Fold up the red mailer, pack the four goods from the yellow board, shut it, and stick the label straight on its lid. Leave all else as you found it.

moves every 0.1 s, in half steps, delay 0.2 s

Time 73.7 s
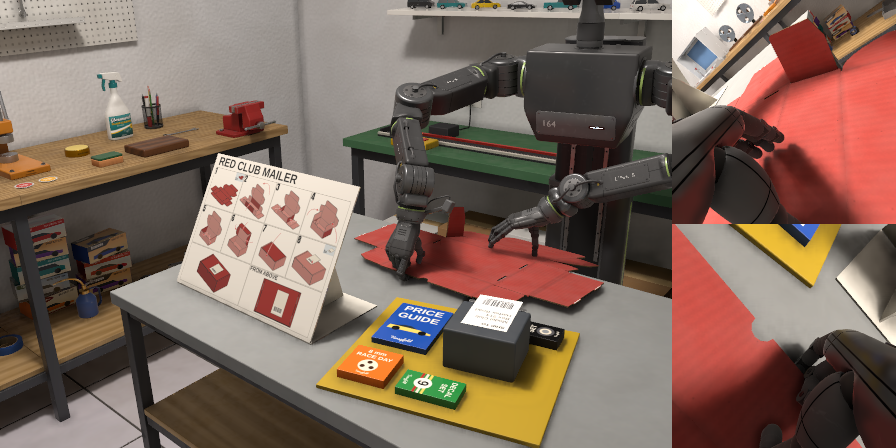C521 R539656594521594527443534425026t513513591i513566592m505537563r492534556l482532550e546580670 L600656620480598506593521471081t516510603i518411604m504410605r490410602l476412586e691588578

L491454489500508500500t498497501
L486458483498516494500t497500501
L481472477495522491500t498502501
L480488472494524489500t498503500
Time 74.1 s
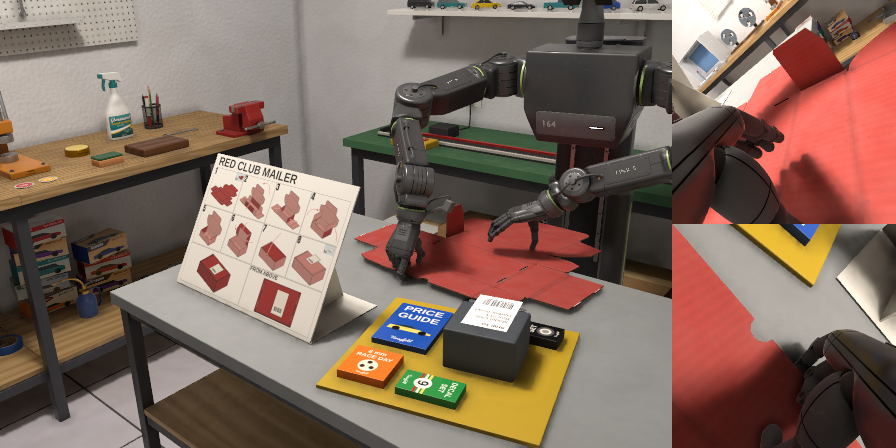C521 R539657594521594527443534425025t513513591i513566592m505536562r492534556l482532550e546580670 L599650619479598507593522469081t515507603i518411604m504410605r490410602l476412586e691584577

Ri500499499 L476494468494522489500t499503499
L477494462492522491500e359354571
L477492459491522489500e394398563
R503498503m500501500 L474496456490528488500e426460545
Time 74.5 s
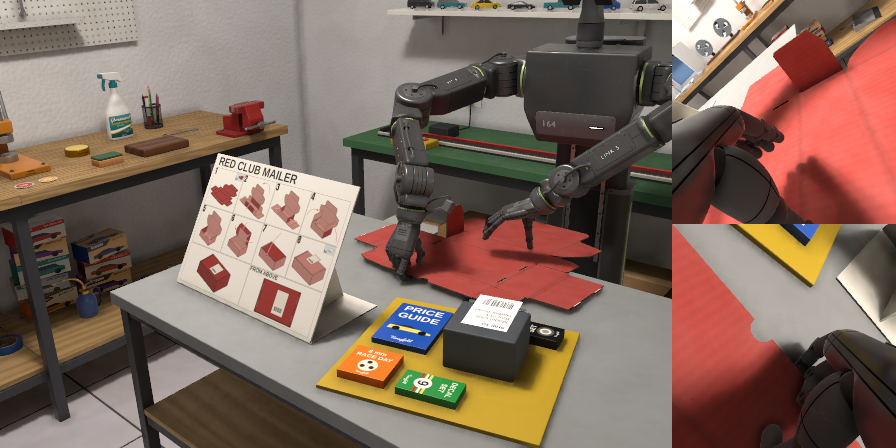C521 R539657594521594527443534425025t513513591i513566591m505536562r492534556l482532550e546580670 L596648614486599508588516456081t513510603i518411604m504410605r490410602l476412586e676562579

L473504452489536480500e444502530
L472516450489536480500e449526523
Ri500499500 L484532464490524485500e465542511
L493542482e483550498
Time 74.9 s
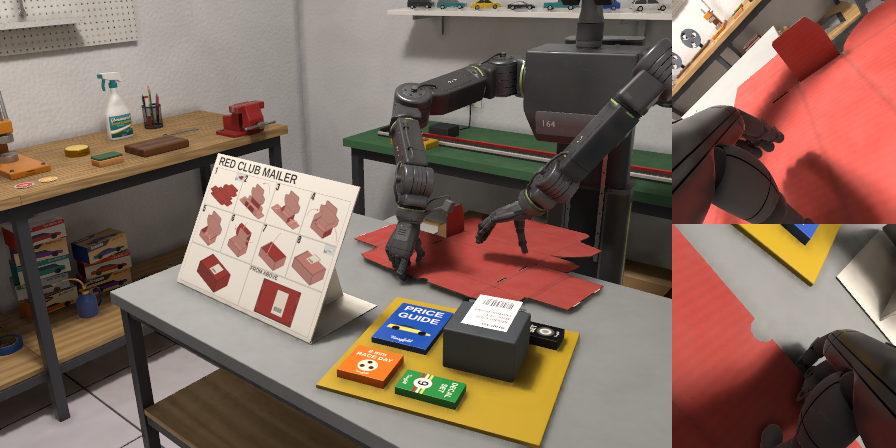C521 R539657594521594527443534425026t513513591i513566591m505537562r492534556l482532550e546580670 L591648607494600504580507441081t513511603i518411604m504410605r490410602l476412586e661550588

Rm500500501 L500542497e492548494
L503536500e496544493
L503532503500500500500e501538494
L503532503
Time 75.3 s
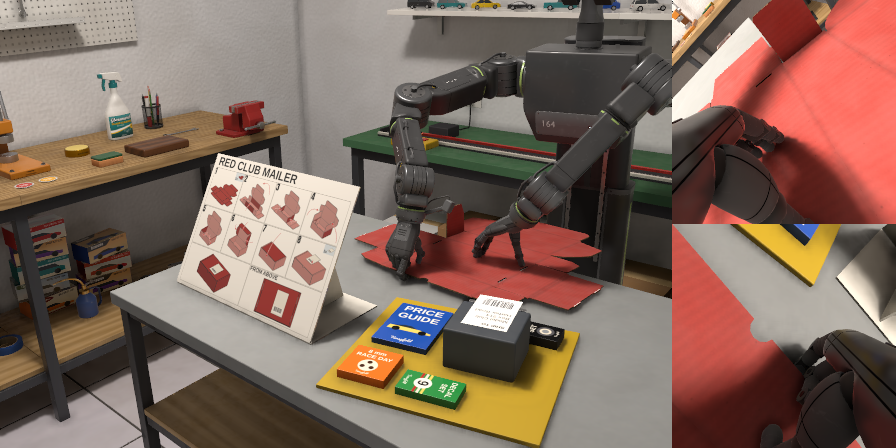C521 R539657594521594527443534425025t513513591i513565591m505537562r492534556l482532550e546579670 L589654603499600501576501434081t513511603i518411604m504410605r490410602l476412586e657557589

hold
Ri500499500
Rm500499499
Ri500498500 Lt500498501m500499503
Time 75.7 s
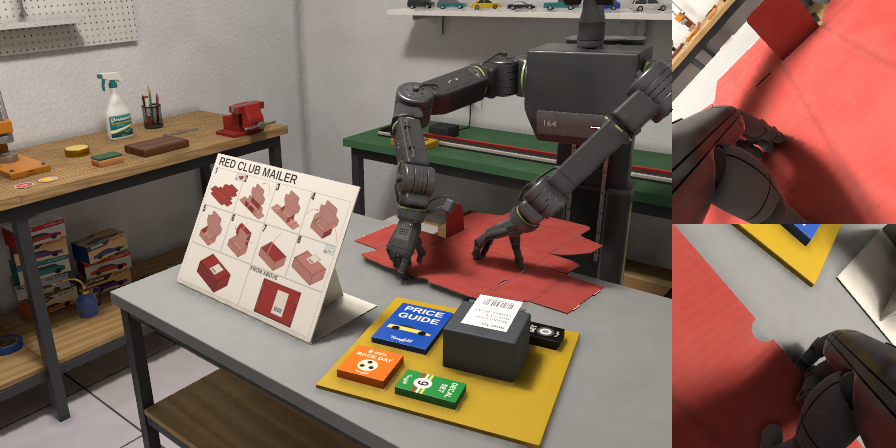C521 R539656594521594527443534425026t513513591i513567592m505537563r492534556l482532550e546580670 L589656603497600502576503435081t512512602i518411604m503411603r490410602l476412586e658561588

Lt500497501
hold
R501494504i500498499 Lt500496501m499499503
R503486510500498500500
R508474516498496501500i500497499 Lt500498501m499499504
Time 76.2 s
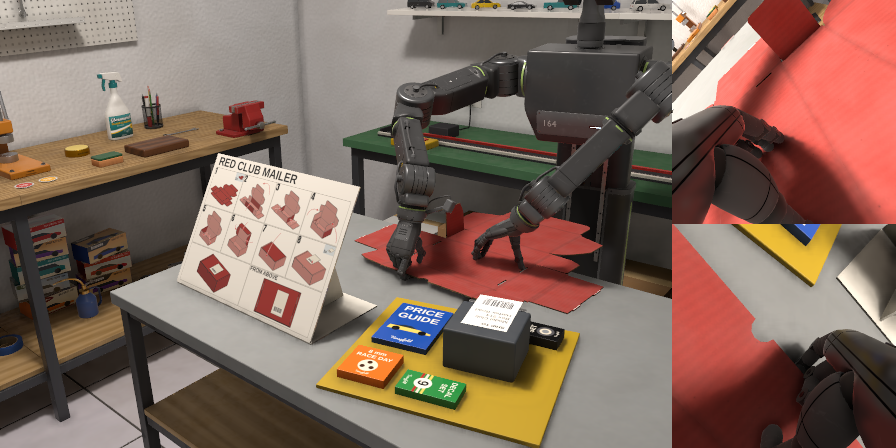C521 R539656594521594527443534425026t513513591i513566592m505536562r492534556l482532550e547580670 L589656603497600502576504435081t513512602i518411604m504411604r490410602l476412586e659561587

R511464520498494501500 Lt499500500
R519454526495494504500i501495499 L503528503t499502499
R525448531492492506500i501493498m500500501 Lt499503498
R536448540488492507500i501492498
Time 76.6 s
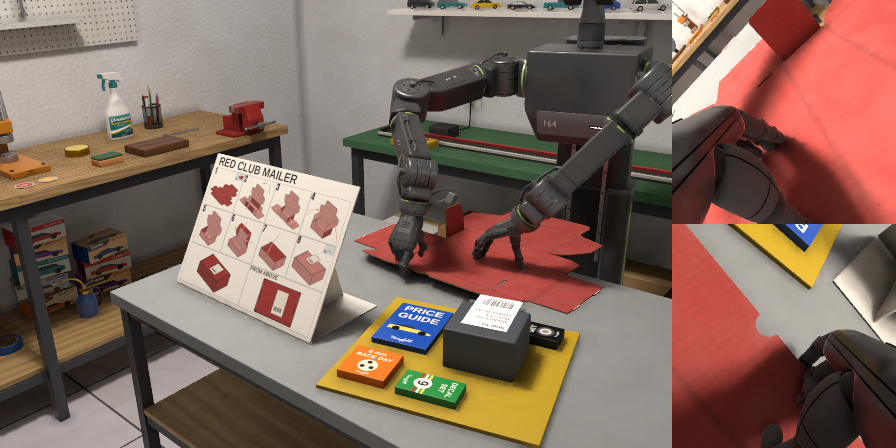C521 R541652596519594527445533424027t513513591i513570592m505536562r492534556l482532550e544578673 L589655603496600503576505435081t513511602i518411604m504410605r490410602l476412586e659561587

R544456547488492507500i501490498m500501501e473464556 Lm498499502
R547470552489492506500i502487497e478472555 Lm498498502
R550482555491490505500i502484496e479482551
R551498556494490502500i503481496e486492545
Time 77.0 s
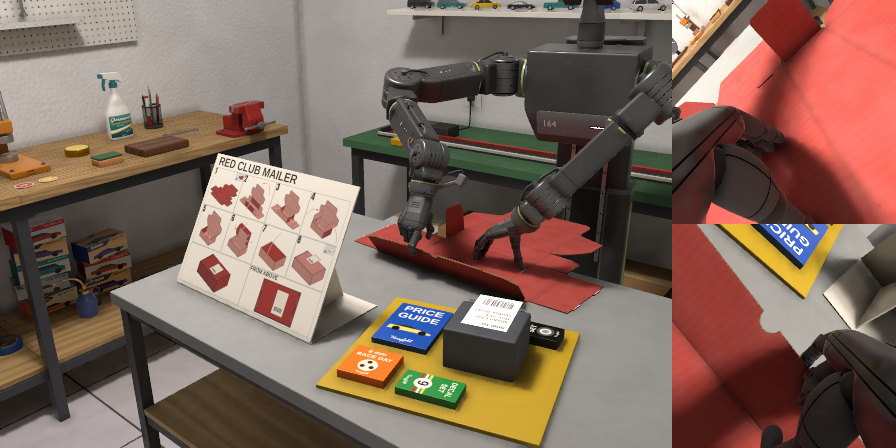C521 R545645601514597522446526420029t513513591i512574593m505535562r492534556l482532550e540572681 L589655603495600503575505435081t513512602i518411604m504411606r490410602l476412586e660562587

R553512558497490500500i503479495m500502502 Lt498503499
R549526553500492497500i504476495 Lm498498502
R544540547502492496500i504475494m500504505
R529542533i502485495
